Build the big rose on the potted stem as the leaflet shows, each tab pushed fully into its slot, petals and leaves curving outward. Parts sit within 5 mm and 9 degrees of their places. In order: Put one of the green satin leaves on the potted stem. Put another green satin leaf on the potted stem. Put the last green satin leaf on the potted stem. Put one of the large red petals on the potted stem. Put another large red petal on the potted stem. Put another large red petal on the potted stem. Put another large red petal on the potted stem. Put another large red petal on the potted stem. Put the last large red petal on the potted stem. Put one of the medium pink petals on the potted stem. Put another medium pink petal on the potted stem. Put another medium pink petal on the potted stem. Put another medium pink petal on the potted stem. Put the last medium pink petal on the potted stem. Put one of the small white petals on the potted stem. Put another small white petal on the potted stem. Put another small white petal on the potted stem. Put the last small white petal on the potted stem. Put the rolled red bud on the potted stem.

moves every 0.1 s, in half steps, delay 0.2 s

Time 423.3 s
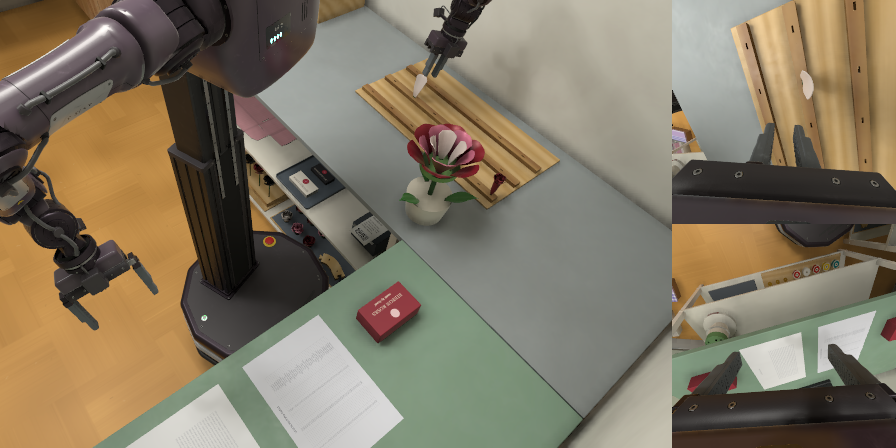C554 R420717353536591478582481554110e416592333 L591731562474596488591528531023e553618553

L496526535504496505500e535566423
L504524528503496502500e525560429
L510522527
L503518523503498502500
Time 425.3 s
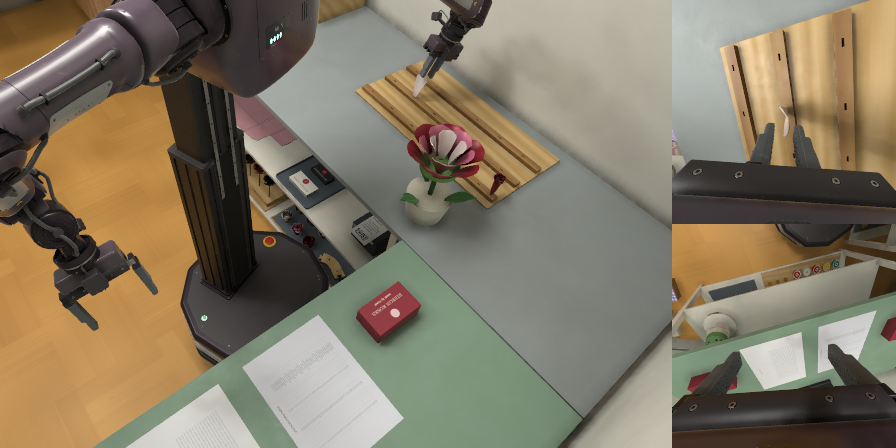C554 R420717353536591478582481554110e416592333 L592742574469595491587532537023e561637534

L490524497e493514496
L492518498e493512496
L494512499e496506500
L496506500e497502501
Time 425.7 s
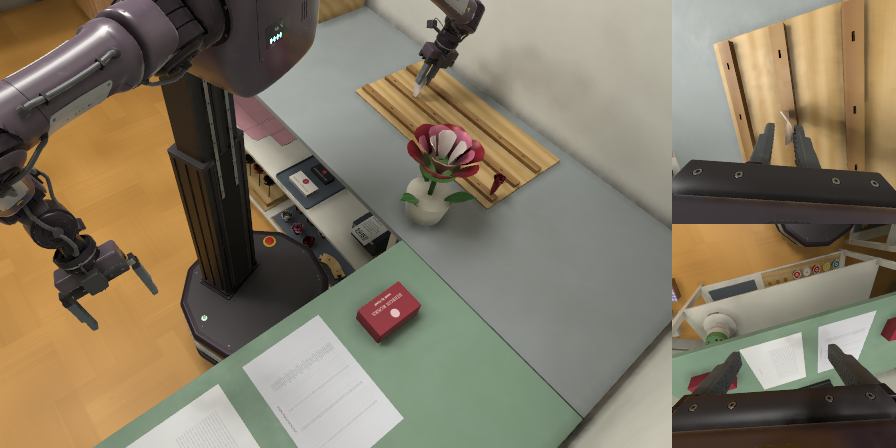C554 R420717353536591478582481554110e416592333 L590748573470595490587532537023e559638535

hold
hold
L498498499500500500477
hold
hold
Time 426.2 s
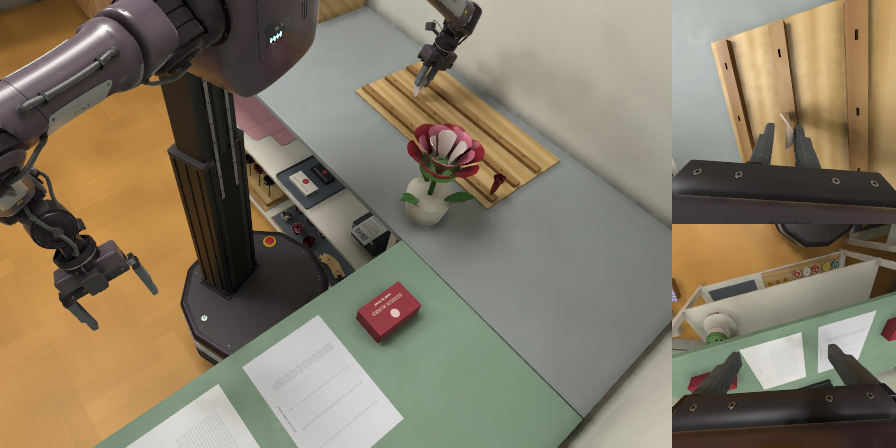C554 R420717353536591478582481554110e416592333 L590749573470595490587532537023e559639534

hold
hold
hold
L497498501
hold
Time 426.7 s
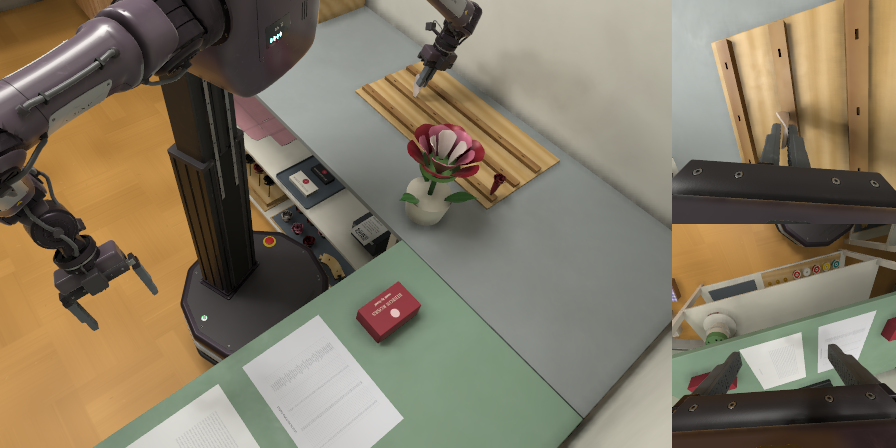C554 R420717353536591478582481554110e416592333 L590749572470595490587532537005e559639534

L497496501
L497486501
L497474501
L496466500
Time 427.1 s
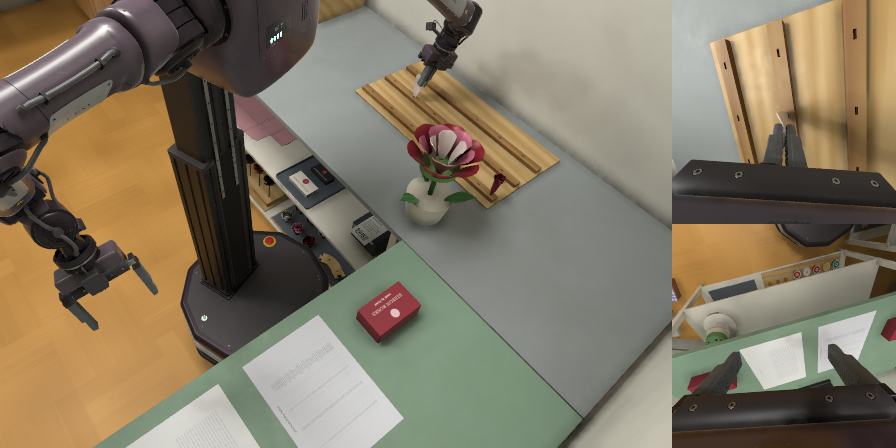C554 R420717353536591478582481554110e416592333 L590749573470595490588531537003e559639534

L496466500
L498476499
L498490499
hold
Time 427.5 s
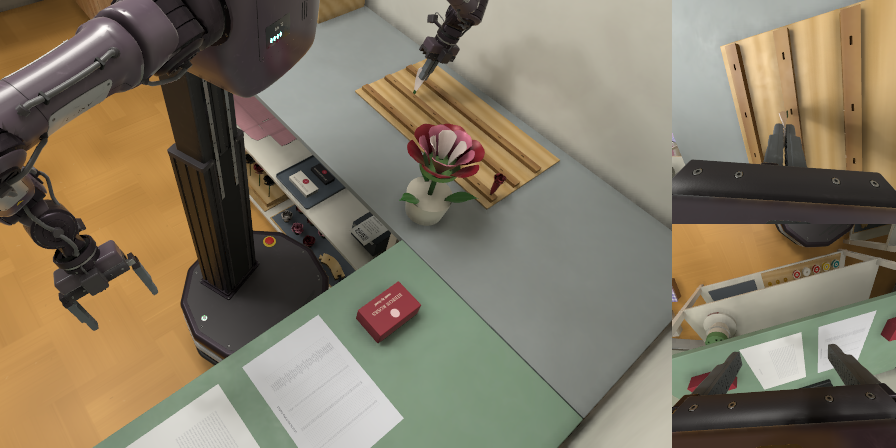C554 R420717353536591478582481554110e416592333 L590742573470595490587531537002e560631539

hold
hold
hold
L498466487497502501500
L501432470495508501500
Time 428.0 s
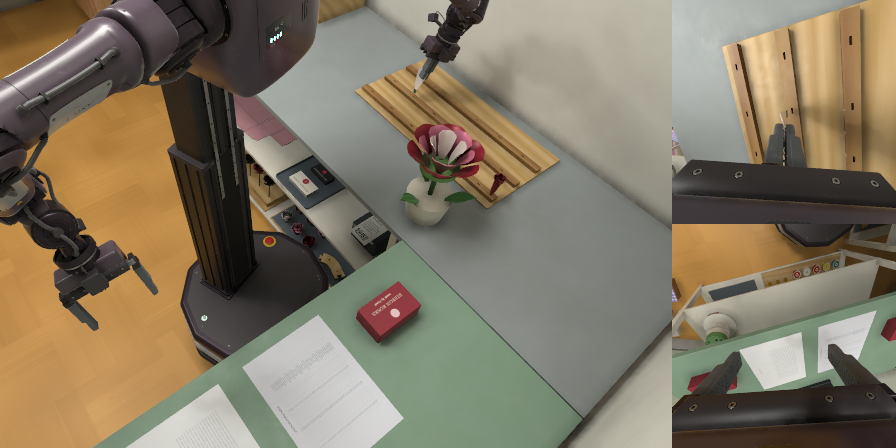C554 R420717353536591478582481554110e416592333 L590742573470595490587532537002e560630540

L503414446494514503500
L504412421491520504500
L505418408488526505500
L505426401488528505500
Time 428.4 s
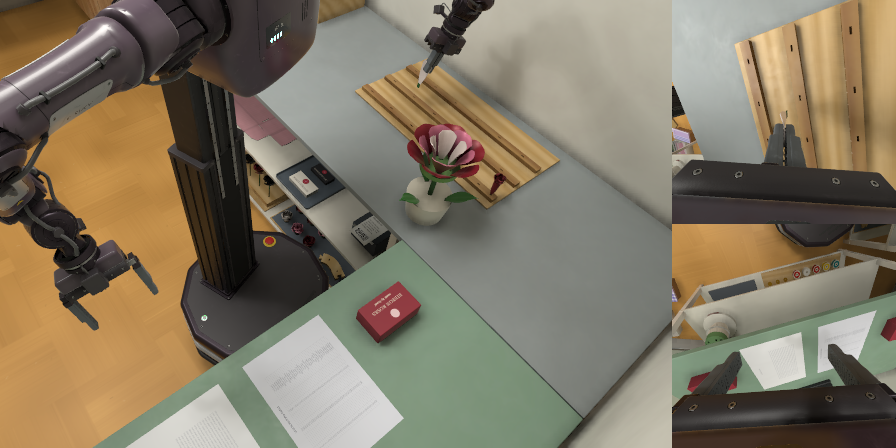C554 R420717353536591478582481554110e416592333 L591730566468594489589534531002e558617549

L506432395488528505500
L506438399486530504500
L502450413489528503500
L501460427492524502500
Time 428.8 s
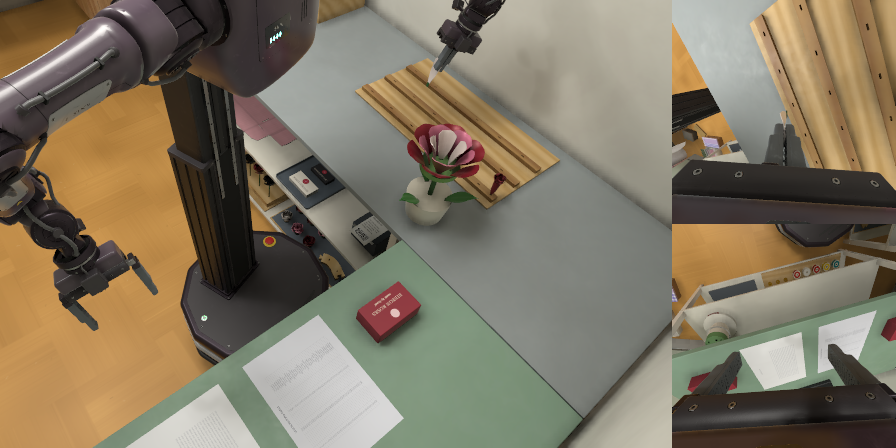C554 R420717353536591478582481554110e416592333 L592713545463592489592538509002e556608553

Re502500501 L501462431491522499500e517482487
Re503500499 L499460426491524499500e522468483
L500456417491530499500e528466477
L498452408491534499500e531468472
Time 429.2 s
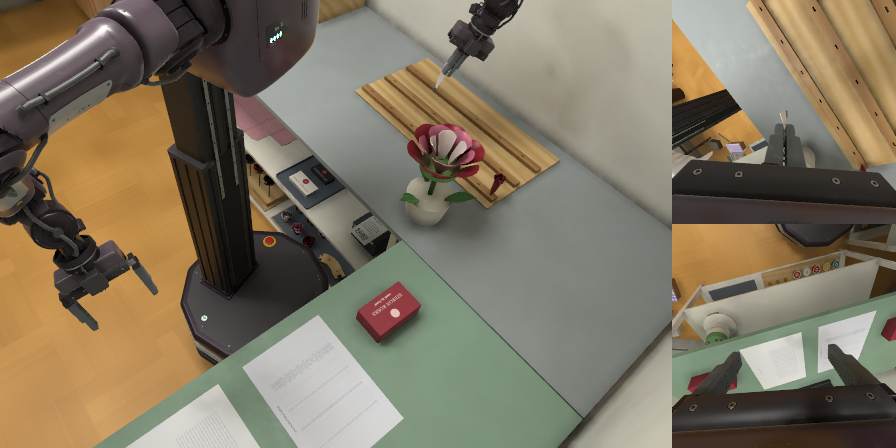C554 R420717353536591478582481554110e416592333 L593703527460591490591539488002e558605551

L497446401489538498500e532466465
L495444397489544496500e533464455
L492446395489548496500e534462453
L489450396490552494500e535464444
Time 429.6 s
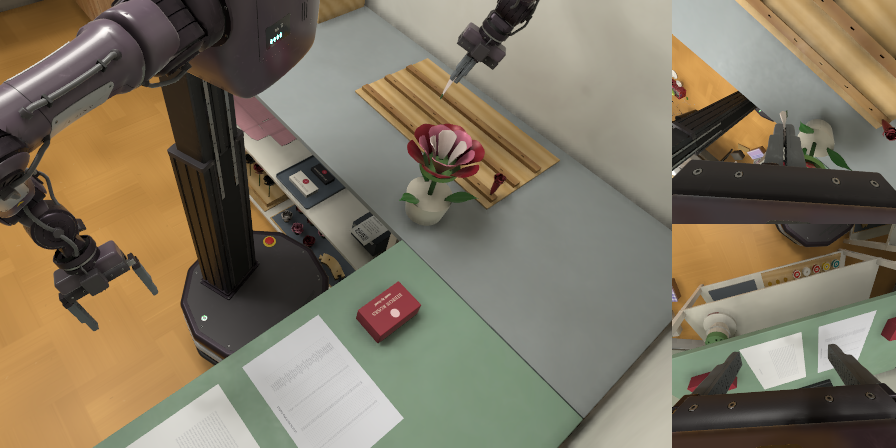C554 R420717352536591478582481554110e417593333 L593693507459591494585536462002e564598545

L487450395490556489500e533456436
L483456398489560487500e528454436
L480466407489564487500e523454432
L480478419493564484500e519454428
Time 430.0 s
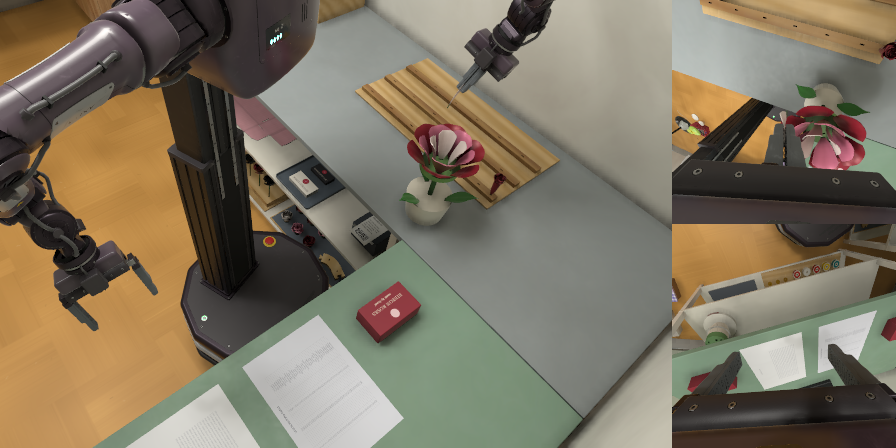C554 R420717353536591478582481554110e417593333 L590681483463593503564527428002e571589533

L480492431494564483500e514464436
L479508441495564481500
L480528451496564479500
L483554462498560480500
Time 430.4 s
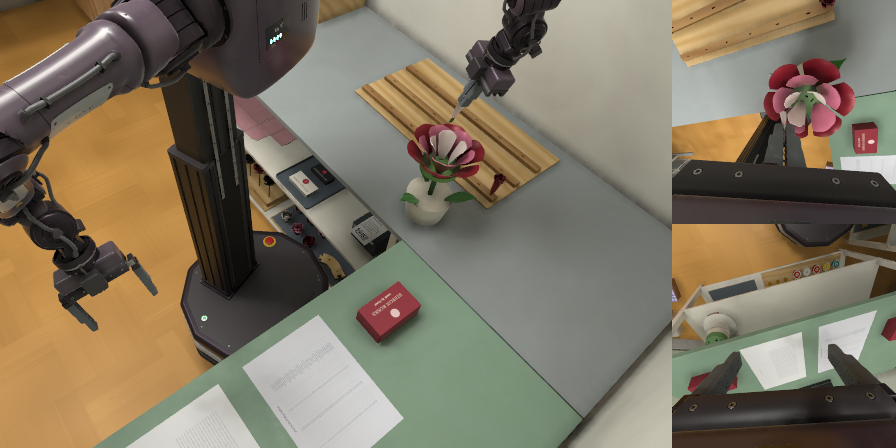C554 R420717352536591478582481554110e417593333 L586677464478597512524517404002e575579518

L486584473499554481500
L488594481500542484500
L493582492499524490500e514554471
L498556499499510495500e510552494
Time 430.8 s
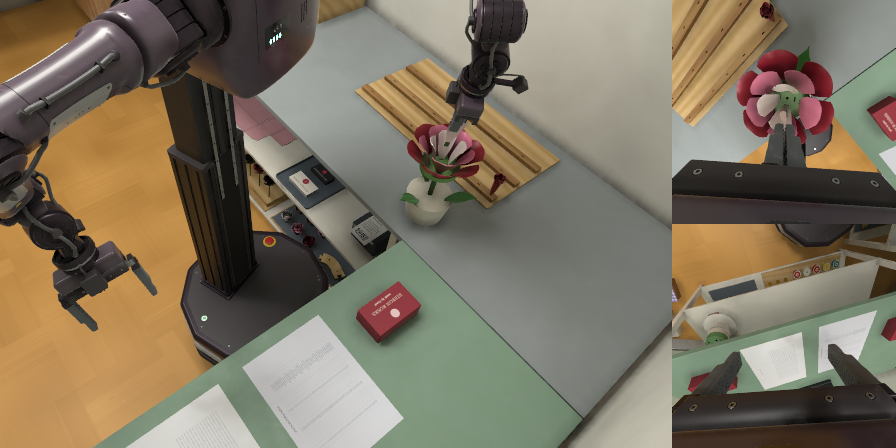C554 R420717352536591478582481554110e417593333 L582689455500599517480516403002e578581506

L498524503
L497504505
L498498503498500499500
hold
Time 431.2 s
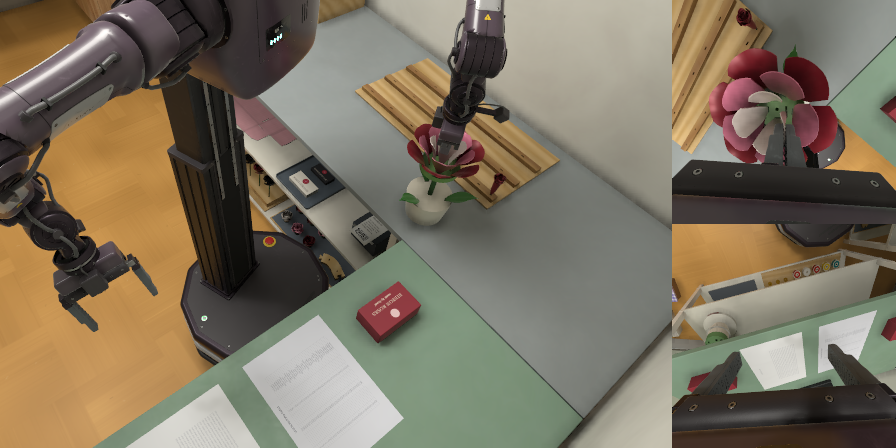C554 R420717352536591478582481554110e417593333 L581701453507598516470517406002e580590502

hold
hold
hold
L501500505
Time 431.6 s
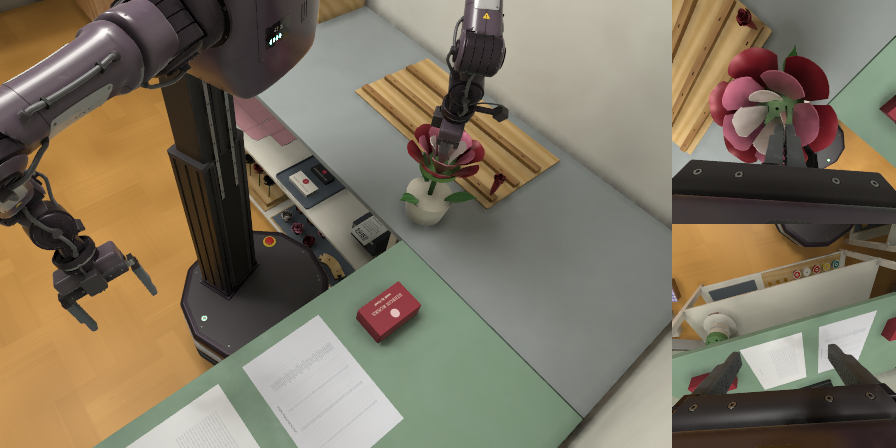C554 R420717352536591478582481554110e417593333 L581701453507599515470517406002e580590502

L501500505
hold
hold
L502504504501502498500
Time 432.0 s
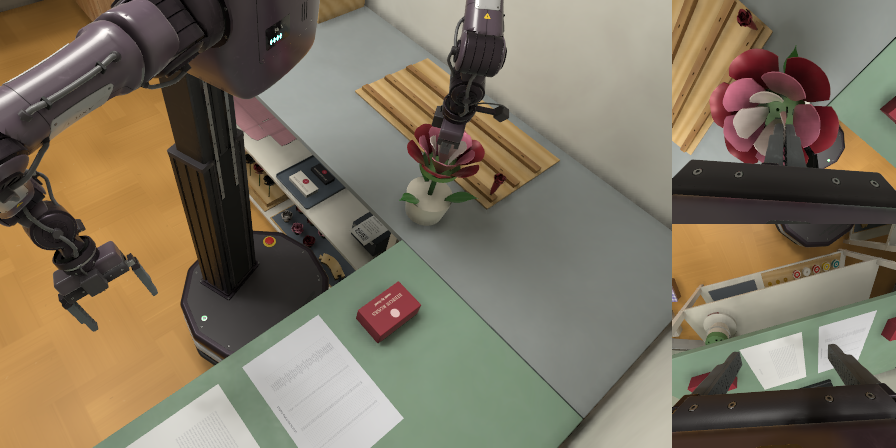C554 R420717352536591478582481554110e417593333 L581701453507599515470517406002e580590503

L504508505501504498500e502512501
Le501514505
L500502504500502500500
L500508504
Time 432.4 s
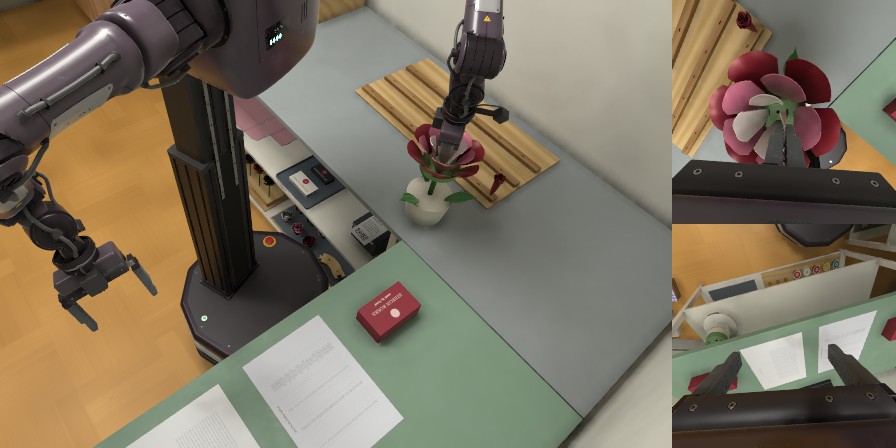C554 R420717352536591478582481554110e417593333 L582703453508598516469518407002e581591502

L499516502e502518497
Re496494502 L499520502e503522499
L498518503
L500510504
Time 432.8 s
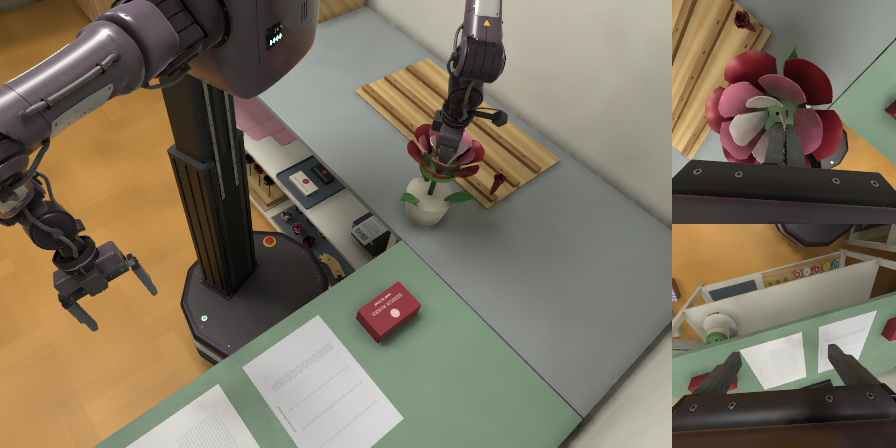C554 R420717352536591478582481554110e417593333 L582705453508598516468518407002e581594503

hold
hold
hold
L501502503
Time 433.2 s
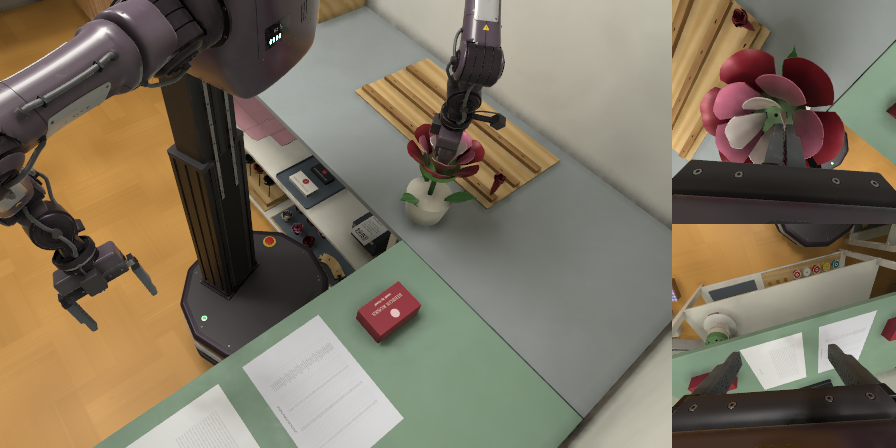C554 R420717352536591478582481554110e416593333 L582707454509598516468518407002e581596503

L501500503500500500519
hold
hold
hold
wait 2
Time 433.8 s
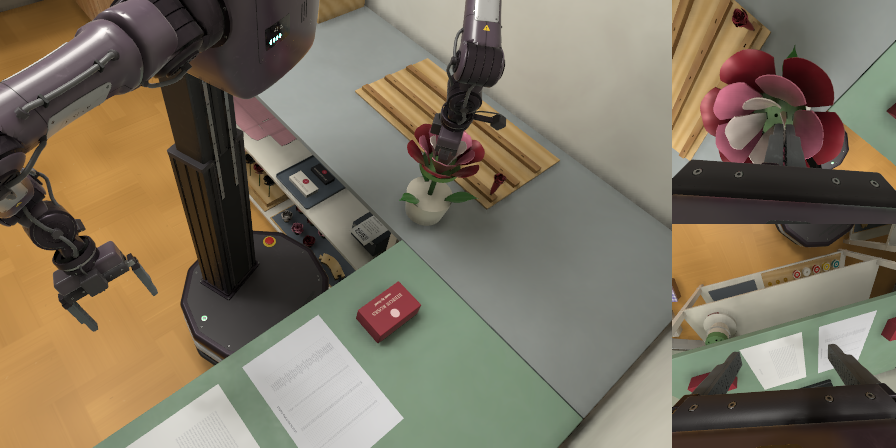C554 R420717352536591478582481554110e416592333 L582707453508598516468518407002e581596502

hold
hold
L497494501
L497478498
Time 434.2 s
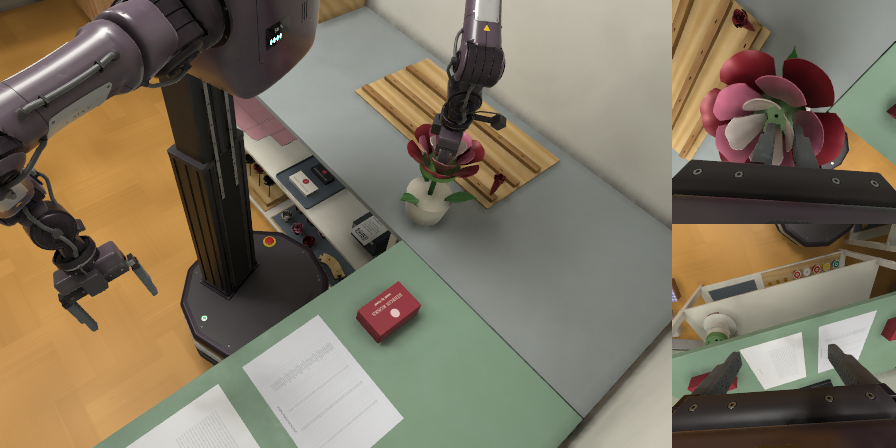C554 R420717352536591478582481554110e416592333 L582707454508598516468518407021e581596502

L497460498
L497452498
L503452502500496500527
L532452521497480501500
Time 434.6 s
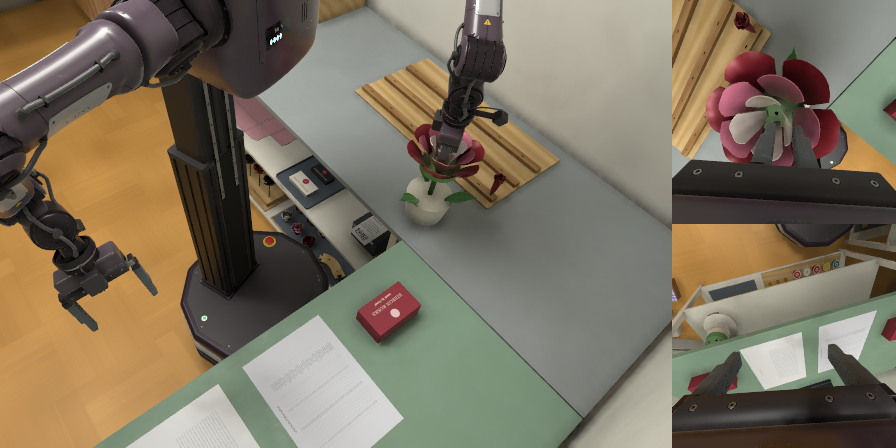C554 R420717352536591478582481554110e416593333 L582702453509598516468518407021e581593503

L561454543495464501500
L579468555492448502500e486490564
L583486556489438503500e488502549
L579500551490434501500e490508536
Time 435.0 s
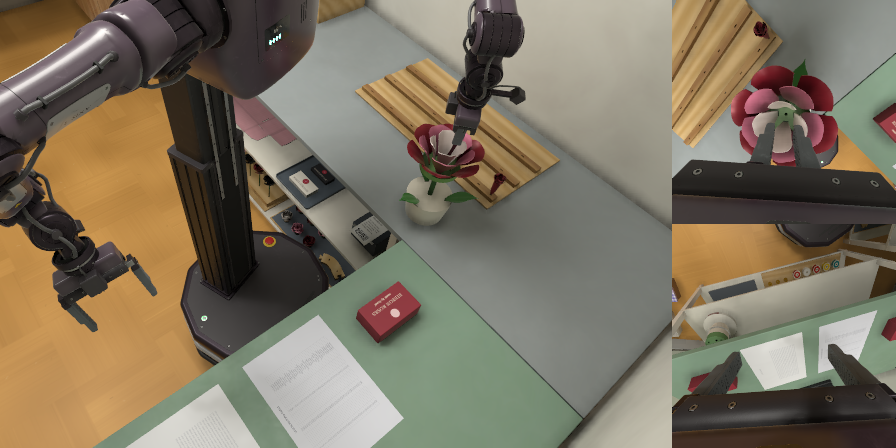C554 R420717352536591478582480554110e416593333 L589692456506599515482516403030e579589511

L572510544490434501500
L566518538490434501500
L561526534490434501500
L556532531490434501500
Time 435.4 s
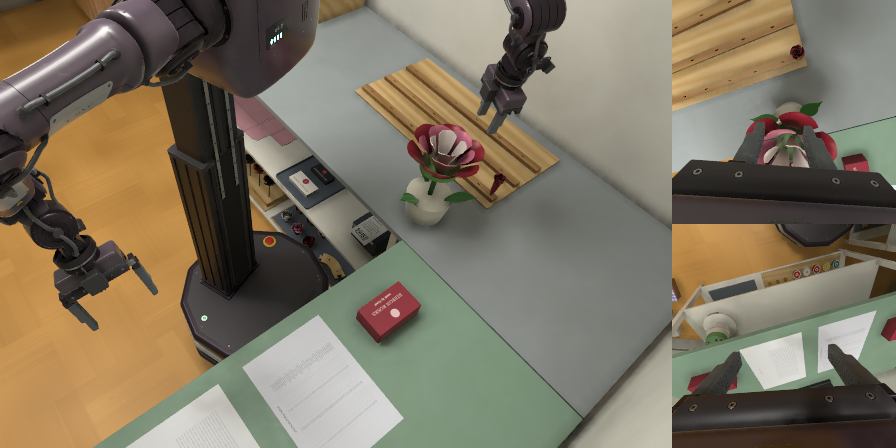C554 R420717353536591478582481554110e416593333 L607691467498600508531508405048e577591521

L554536527490434501500
L551542523491434499500
L546548520491434499500
L540554514488434500500
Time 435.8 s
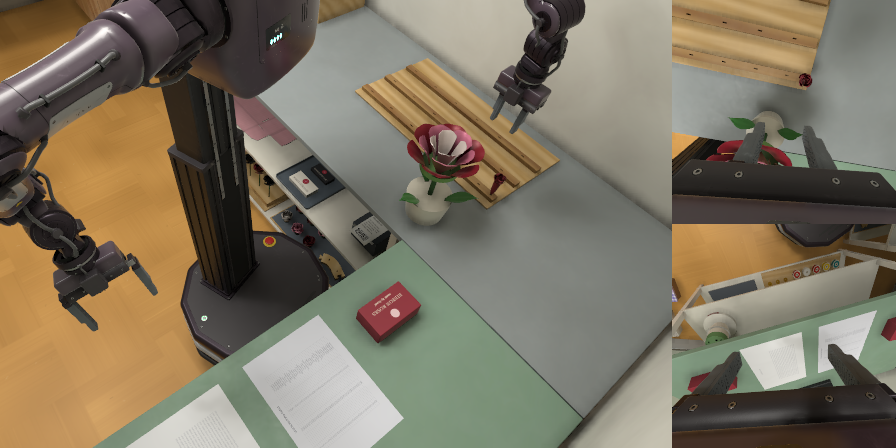C554 R420717352536591478582481554110e416593333 L620698474495600498574503433048e577597523

L536560510488434500500
L531568506490434501500e501542482
L526576503490434501500
L517588494491436499500
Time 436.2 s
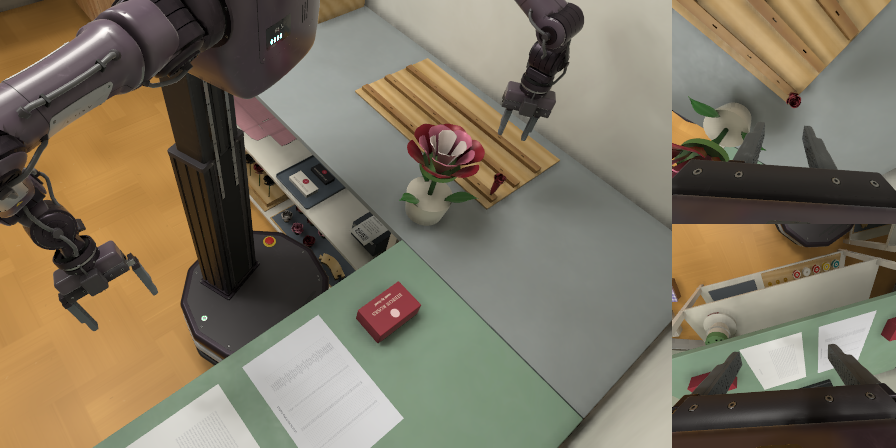C554 R420717352536591478582481554110e416593333 L630711477497599488598500478048e577606522

L507596488491440499500
L497584485491456499500
L490562485496476500500
L492532490498490499500
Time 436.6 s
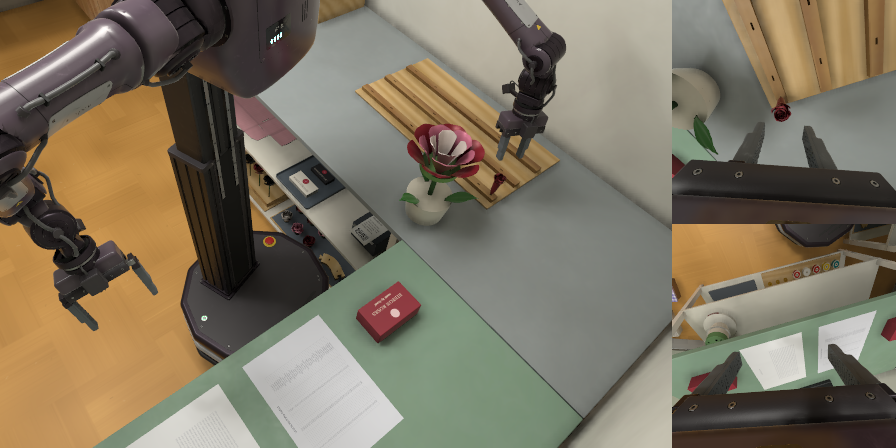C554 R420717353536591478582481554110e416592334 L635730475503598482596502527048e576619516

L495508497
hold
hold
hold
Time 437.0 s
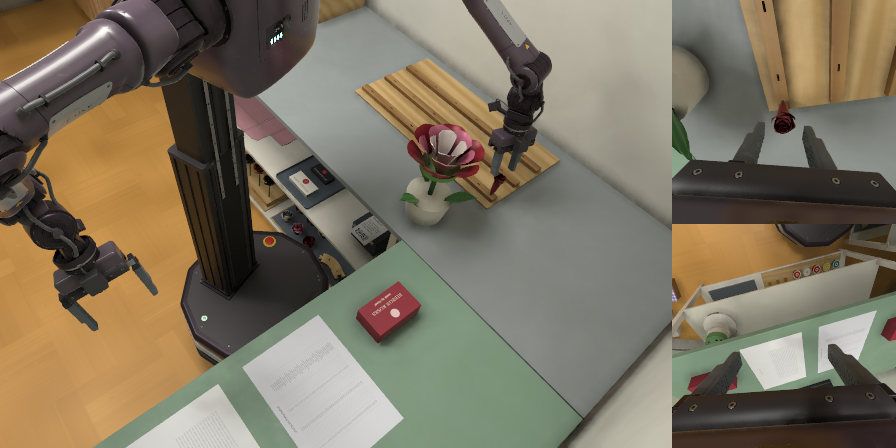C554 R420717352536591478582481554110e416592334 L633739473506598480592503538048e575625514

hold
L498498499
hold
hold
L497498501
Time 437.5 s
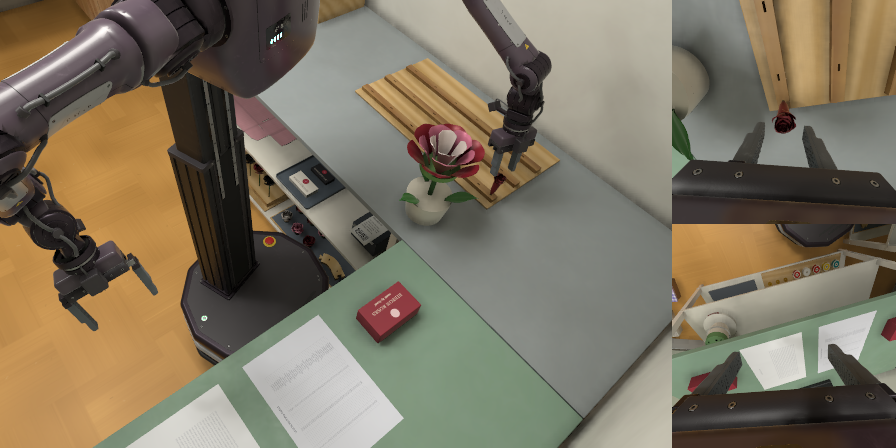C554 R420717352536591478582481554110e416592334 L633739473506598480592503538048e575625514

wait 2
L498514499
L498530496499500502500
L498532496
L499524497
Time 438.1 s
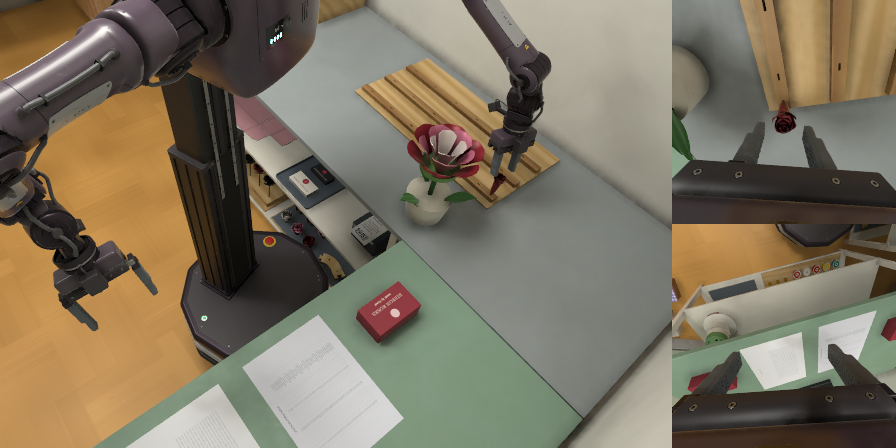C554 R420717353536591478582481554110e416592334 L633740473506598480592503538048e575626513

L498518499
L498512499500498500500
L497506501
L499500502500500500500
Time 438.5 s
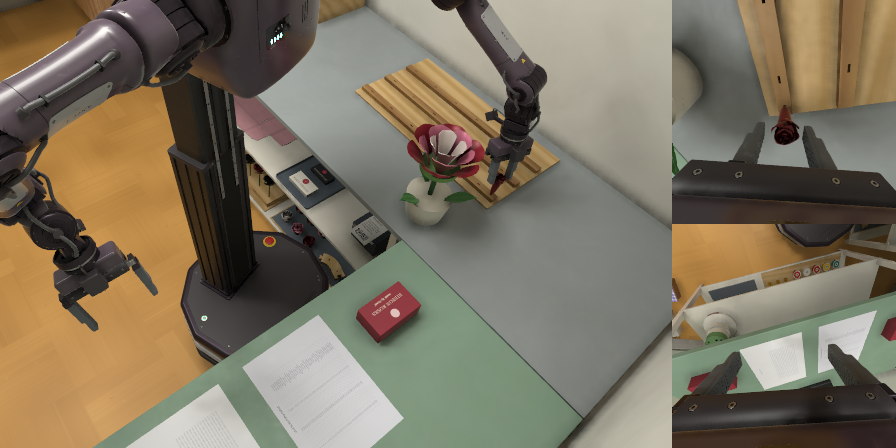C554 R420717352536591478582481554110e416592334 L633746472505598480592504538048e574630507

hold
L500498500500500500468
hold
L497498501
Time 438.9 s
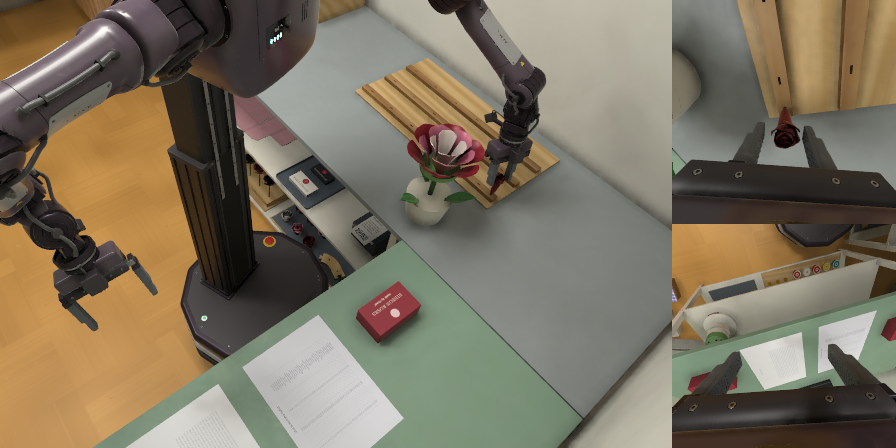C554 R420717352536591478582481554110e416592334 L633747472504598480592504538048e574631506

hold
hold
hold
hold
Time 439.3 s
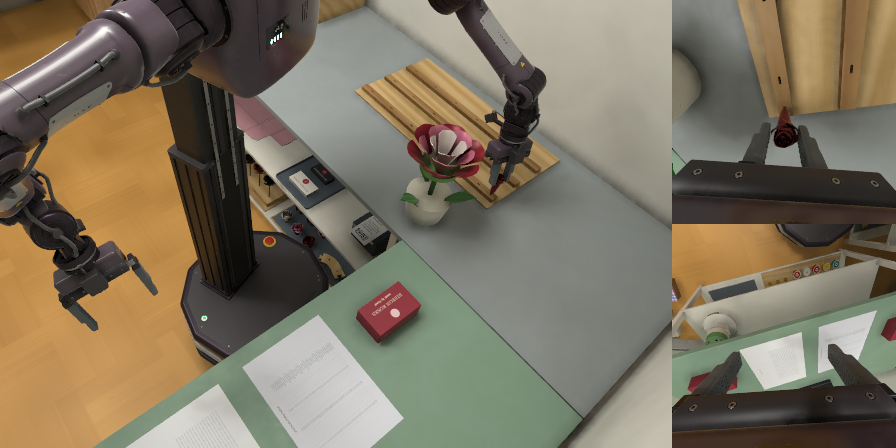C554 R420717352536591478582481554110e416592334 L633747472504598480592504538032e574631506

L499488502
L499474502
L498466503
L496466502
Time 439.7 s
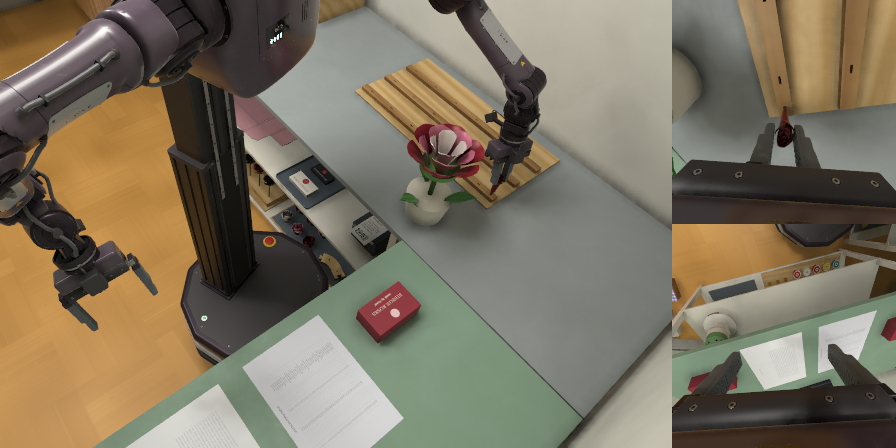C554 R420717352536591478582481554110e416592334 L633746472504598480592504538022e574631506

L499478502
L498492503500500500494
hold
hold
